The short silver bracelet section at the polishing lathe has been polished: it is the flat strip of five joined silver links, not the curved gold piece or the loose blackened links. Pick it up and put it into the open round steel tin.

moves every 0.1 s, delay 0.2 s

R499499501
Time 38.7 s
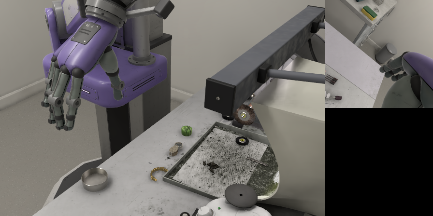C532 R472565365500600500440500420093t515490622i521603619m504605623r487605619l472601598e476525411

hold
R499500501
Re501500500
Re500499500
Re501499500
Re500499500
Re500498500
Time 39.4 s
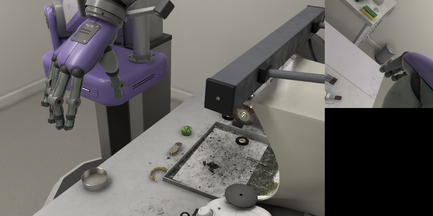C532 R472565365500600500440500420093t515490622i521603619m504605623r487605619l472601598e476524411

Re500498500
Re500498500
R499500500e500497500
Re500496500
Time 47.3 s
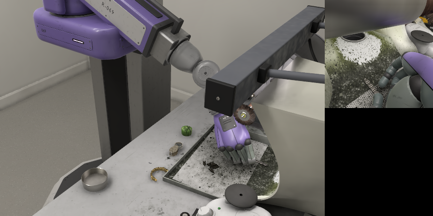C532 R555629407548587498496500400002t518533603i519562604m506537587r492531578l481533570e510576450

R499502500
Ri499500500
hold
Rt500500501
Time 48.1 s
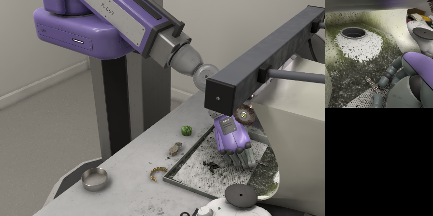C532 R555630407548587498496500400002t518533604i518562604m507537587r492531578l481533570e510577450

Rt499505501i500496500
hold
Ri501495499
Ri501495499
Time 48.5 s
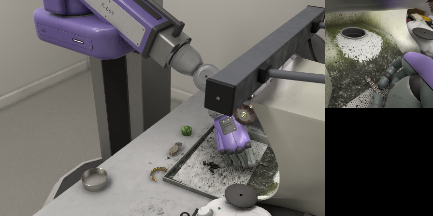C532 R555630407548587498496500400001t518534604i518562604m507537587r492531578l481533570e510577450

Rt499502500i501495499
Rt499502500i500495499
Rt499503500i500495498
Rt499500500i500498499
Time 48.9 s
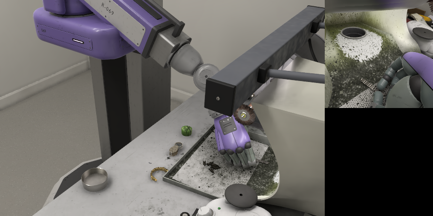C532 R555630407548587498496500400000t518537604i520555603m507537587r492531578l481533570e510577450

Rt500503498i501496497m500499497r500499497l501499498
Rt500504498i501495497m500498496r500499496l502499496
R499497500m500498496r500499496
R498493500i501495497m500498496r500499496l502499496
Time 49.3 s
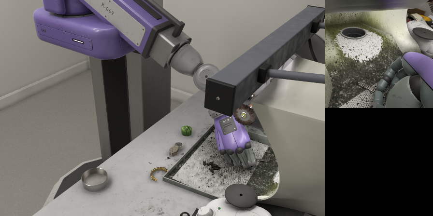C532 R555630407548587498496500400000t518537604i519554603m507536586r492531577l482532569e510577450

R498490501i501496497m500498496r500499496l501499496
R497489502t500503498i501497498m500498496r500499496
R496490502m500499496r500499496
R496490502r500500497
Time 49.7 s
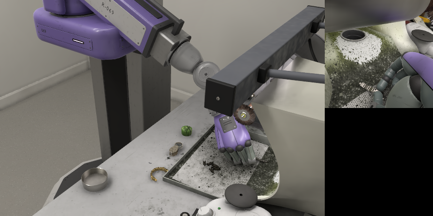C532 R554628407548588498496500400000t518537605i520553603m507534581r492530572l483531563e509575451

R497490502l500501501
R497491502
R498495501
hold
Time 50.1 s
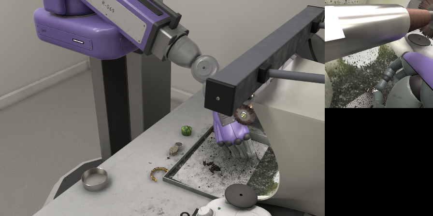C532 R553624408548588498496500400000t518537605i520553603m507533577r492529570l483531562e508571452

R499499500
hold
hold
R498499501500502500500
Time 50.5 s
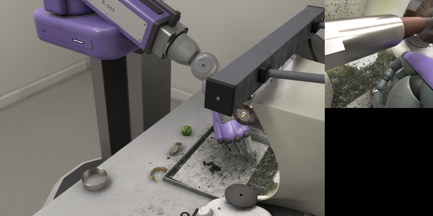C532 R553623408548587498496500400000t518537605i520553603m507533577r492529570l483531562e508571452

R497498502499504500500
R495498503499506500500
R494498504499508500500
R491497505499511501500
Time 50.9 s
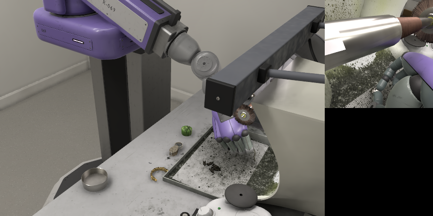C532 R552623409548587495492499400000t518537605i520553603m507533577r492529570l483531562e508571453

R489495505499514501500
R486494504499516502500
R482493502499518503500
R479491501500519505500m500501501
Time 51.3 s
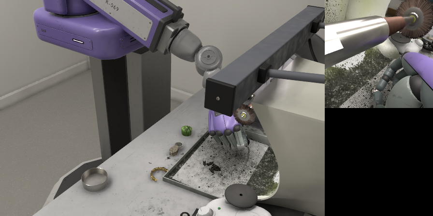C532 R548621410545588485473497404000t518537605i520553603m507533577r492529570l483531562e510570458

R476490499501519506500t500504497i500497498m500501500l501500500
R473489497502519506500m500500498r500500497
R470489494503519506500i500496498m500499497l501500499
R467489491504518507500m500499497r500500496l501500498
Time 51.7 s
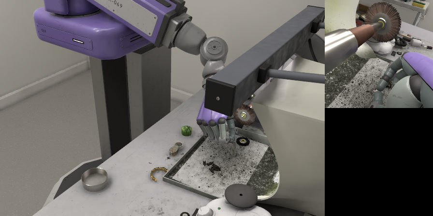C532 R538618410533591475448495414000t518537605i520553602m507534577r492529570l483531562e512566460

R464489489505518507500m500500497
R458489486507518507500m500500498r499500497
R454490484508518506500
R450491481509517506500
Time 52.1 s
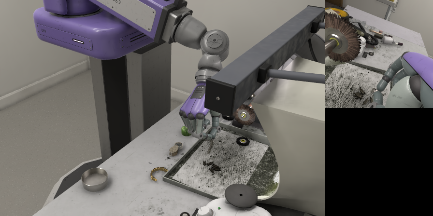C532 R525614406520594474431495428000t518537605i520553602m507533574r492529567l483531560e512562456

R447492480509516505500
R446494481509515504500
R446497482509514504500
R447500483508513503500
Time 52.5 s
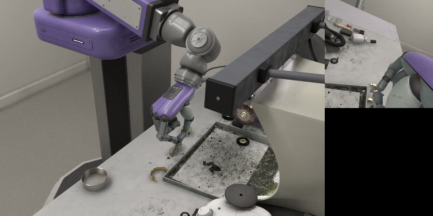C532 R501610398508598484415498448000t518537605i520553602m507533573r492529567l483531559e502556441

R447501483508512502500
R450503485507511500500
R454505487506510500500
R458507490505509500500
